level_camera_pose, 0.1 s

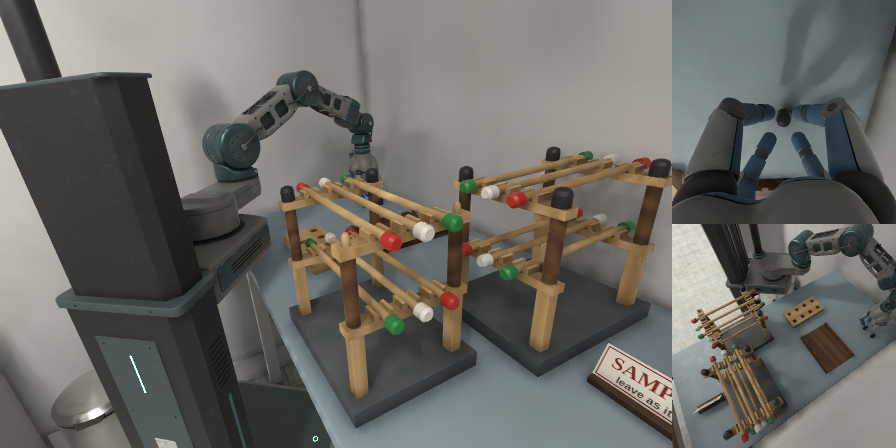R 74 382 1228, 0 100 0, 91 0 -41, 39, tips 0 -29 158, 28 0 157, 0 29 158, -29 0 157. Base. Camera 431, -4 37 93, 100 10 0
R518596557500600500591500459039t500500500i500500500m500500500r500500500 B500500500

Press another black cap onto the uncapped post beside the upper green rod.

R519595557500600500591500459039
